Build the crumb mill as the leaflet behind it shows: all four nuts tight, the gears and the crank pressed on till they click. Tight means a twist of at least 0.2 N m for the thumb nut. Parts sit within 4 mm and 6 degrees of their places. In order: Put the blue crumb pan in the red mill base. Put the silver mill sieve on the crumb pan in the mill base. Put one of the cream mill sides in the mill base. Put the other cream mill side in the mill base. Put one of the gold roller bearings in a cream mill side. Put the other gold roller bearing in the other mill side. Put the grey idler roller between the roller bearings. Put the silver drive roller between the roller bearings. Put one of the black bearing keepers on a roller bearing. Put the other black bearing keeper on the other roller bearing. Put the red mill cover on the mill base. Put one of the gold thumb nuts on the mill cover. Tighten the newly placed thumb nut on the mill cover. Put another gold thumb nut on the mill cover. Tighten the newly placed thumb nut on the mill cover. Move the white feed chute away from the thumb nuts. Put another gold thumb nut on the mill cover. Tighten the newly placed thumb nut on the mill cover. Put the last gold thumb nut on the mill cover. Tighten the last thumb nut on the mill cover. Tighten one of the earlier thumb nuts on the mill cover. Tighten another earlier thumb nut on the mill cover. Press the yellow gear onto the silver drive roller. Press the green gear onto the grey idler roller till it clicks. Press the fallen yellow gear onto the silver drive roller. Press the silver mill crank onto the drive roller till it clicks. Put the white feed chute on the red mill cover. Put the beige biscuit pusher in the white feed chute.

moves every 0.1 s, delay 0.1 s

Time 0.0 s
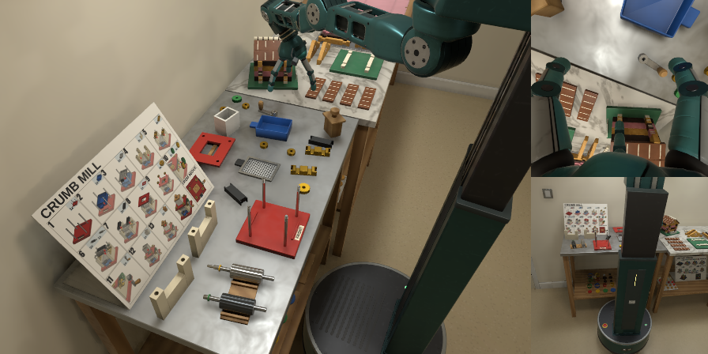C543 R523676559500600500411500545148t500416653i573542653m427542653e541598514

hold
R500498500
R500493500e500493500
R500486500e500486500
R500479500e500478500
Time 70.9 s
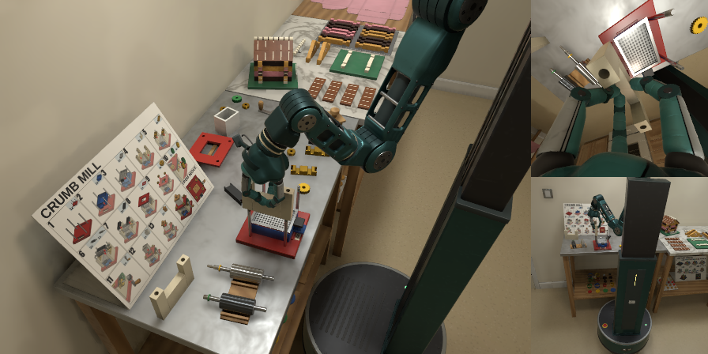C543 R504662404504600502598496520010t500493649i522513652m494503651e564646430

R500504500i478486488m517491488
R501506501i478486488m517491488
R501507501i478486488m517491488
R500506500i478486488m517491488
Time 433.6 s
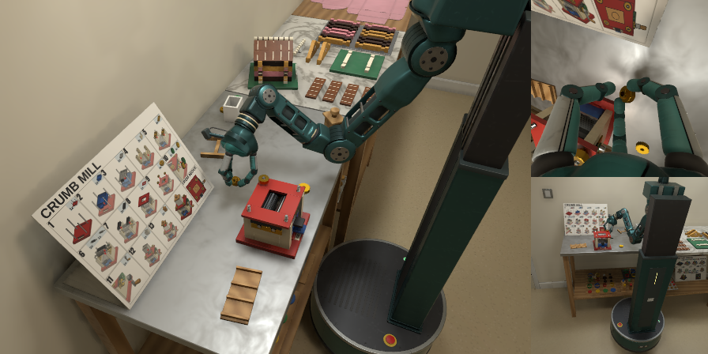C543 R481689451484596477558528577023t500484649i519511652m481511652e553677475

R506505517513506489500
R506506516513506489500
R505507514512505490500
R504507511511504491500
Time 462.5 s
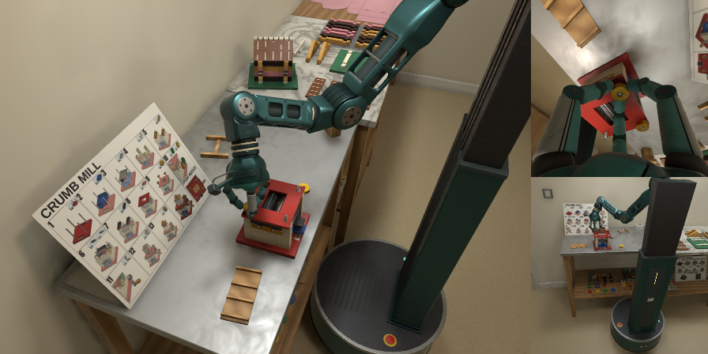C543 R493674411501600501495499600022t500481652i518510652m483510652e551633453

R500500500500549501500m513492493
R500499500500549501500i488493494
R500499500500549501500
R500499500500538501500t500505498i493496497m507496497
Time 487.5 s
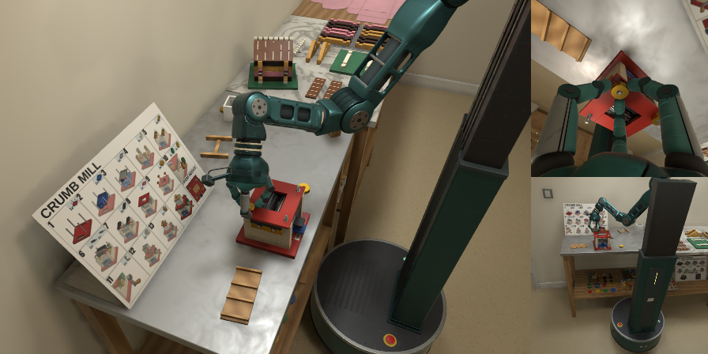C543 R493674411500600501493499600031t500476652i520512652m480512652e550633453

R500500500500451500500i494496501m505497501
R500500500499473499500t500505500i496498500m503498500
R500499500499512499500t500501500i499500500m504497500
R500500501500540500500t500504498i495497497m505497497
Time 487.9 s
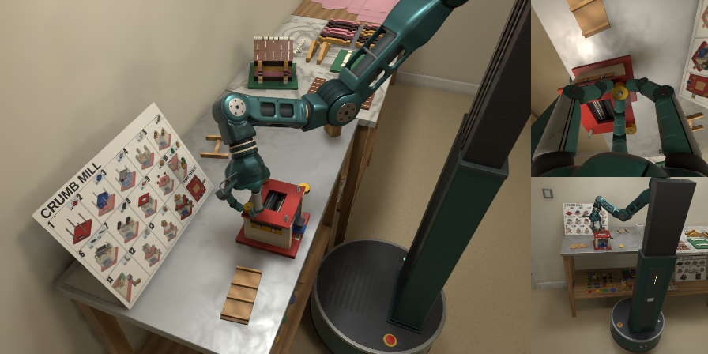C543 R493674411500600500462500593024t500480653i518510653m482510653e546629452

R501500500500548500500t500508496i490494495m510494495
R501499500500549501500t500513494i486492492m514492492
R500499500500549501500i486492493
R500499500500549500500
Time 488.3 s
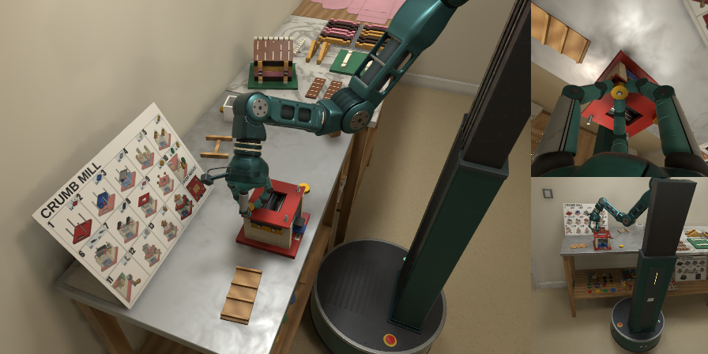C543 R493674411501600500534500594021t500481652i516509652m484509652e556636454

R500499500500549501500
R500499500500538501500
R500498500500518501500
hold
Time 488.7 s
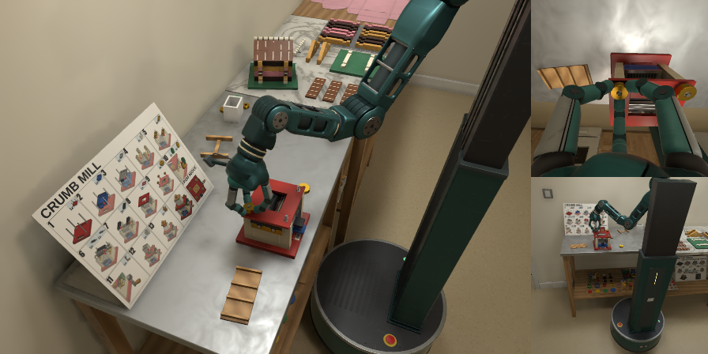C543 R493674411500600500577500564021t500481652i516509652m484509652e560639453

hold
Ri487492494m512493494
R500499500500498500500t500505498i494496497m506497497
R500499500500494500500t500499500i500500499m500500501
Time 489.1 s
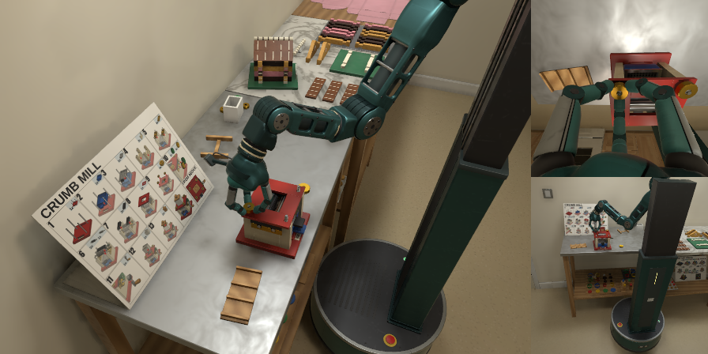C543 R493674411500600500576500565021t500481652i516509652m484509652e560639453

R500499500500481500500i501500500m499500500
R500499500500468500500t500499500i501501500m499501500
R500500500500461500500t500498500i501501500m498501499
R500501501500458499500t500497499i502501499m498501499
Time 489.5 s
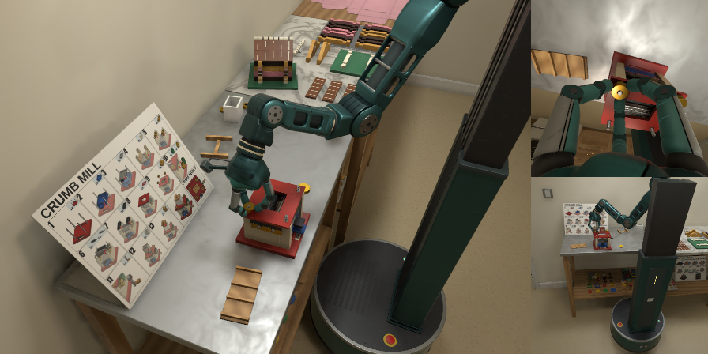C543 R493674411500600500536500593027t500478653i519511653m482511652e557637454

R500500500500457499500t500496499i503502499m497502499
R500500500500460500500t500497500m498501500
R500500500499475500500i502501501m498501501
R500500500499491500500
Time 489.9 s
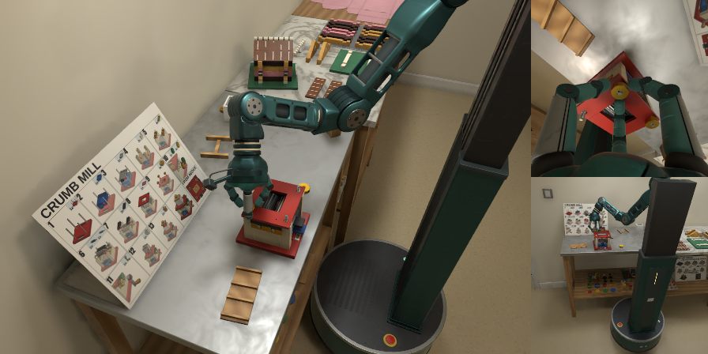C543 R493674411500600500490500599033t500475652i522512652m479512652e550633453

hold
Rt500503500i498499500m502499500
Rt500505500i495497500m505497500
Rt500505500
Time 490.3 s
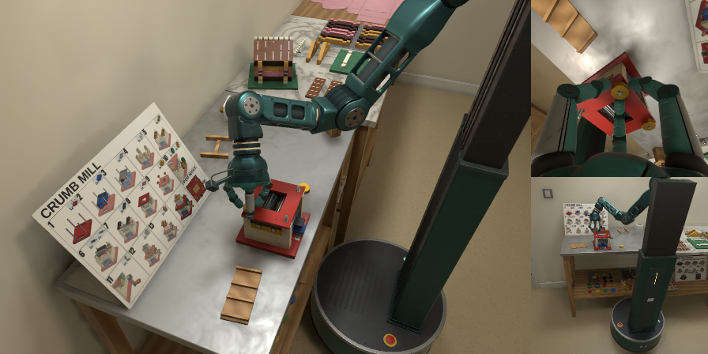C543 R493674411500600500489500599029t500477652i520512653m480511653e550633453

Rt500505500i495497500m505497500
Rt500505500i499499500m505497500
Rt500501500i498499499m502499499
Rt500509495i486492492m513492492
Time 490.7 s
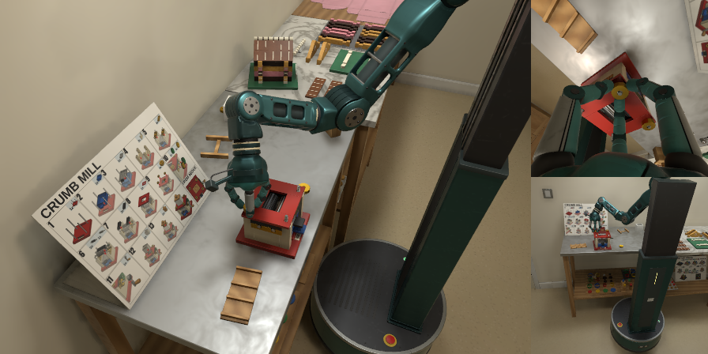C543 R493674411500600500489500599024t500481653i518511653m483510654e550633453

Rt500518490i476486485m523487485
R499500500500501500500t500517491i477487486
R500499500500510500500
R500499500500519500500t500517491i478487486m523487486
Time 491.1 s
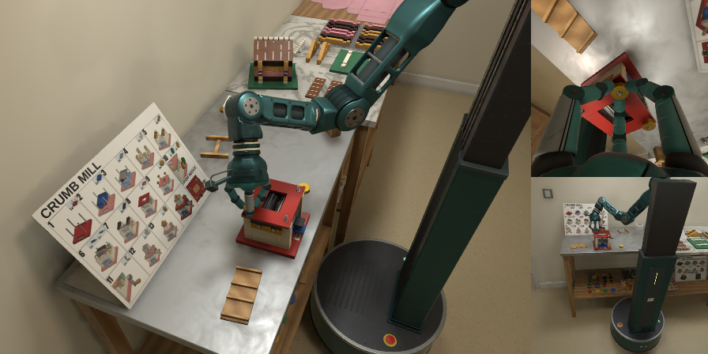C543 R493674411500600500495500600020t500482652i516509652m484509652e551633453

R500499500500525500500i477487486
R500499500500527500500m524487485
R500499501500528500500t500518491i476486485
R500499500500528500500t500518490m525486484
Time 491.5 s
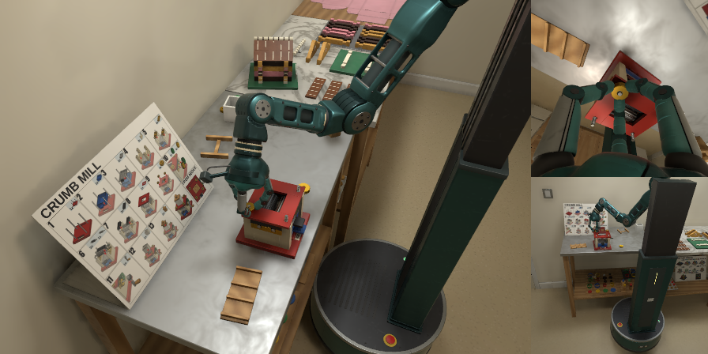C543 R493674411501600500539500592020t500482652i516509652m484509652e556636454

R500499500500529501500t500519490i475486484
R500499501500528501500m526485483
R500499500500525500500t500520489i474485483m526485482
R500499500500521500500m527485482
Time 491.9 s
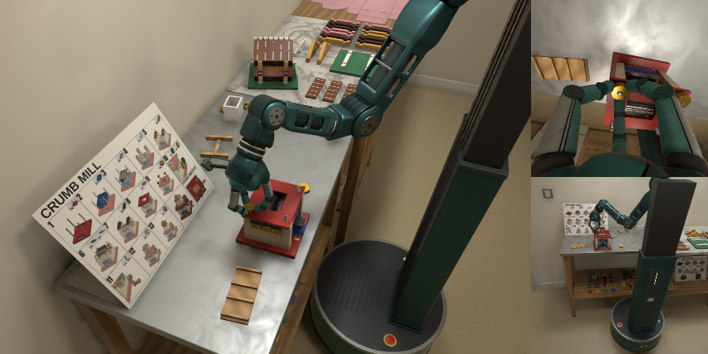C543 R493674411500600500569500572020t500482652i516509652m484509652e560638453

R500499500500512500500t500522487i471483480m529483479
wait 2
Rt500517491i477487486m523487486
Rt500506497i492495496m508495496
Rt500499500i501500500m499500500
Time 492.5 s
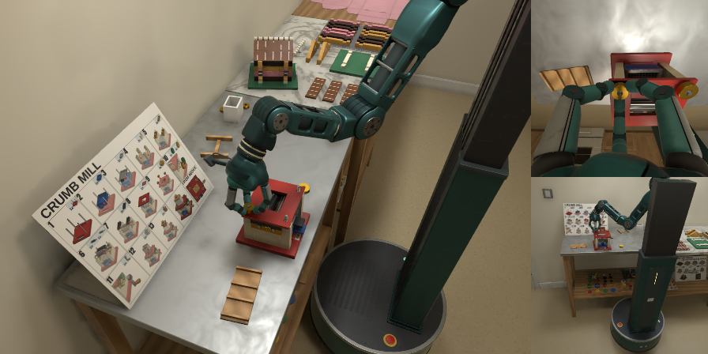C543 R493674411500600500576500565022t500481652i517510652m483510653e560638453

Rt500499500
Rt500499500i501501500m499501500
Rt500498500i501501500m499501500
Rt500496499i503502499m497502499
hold
Rt500498500i502501500
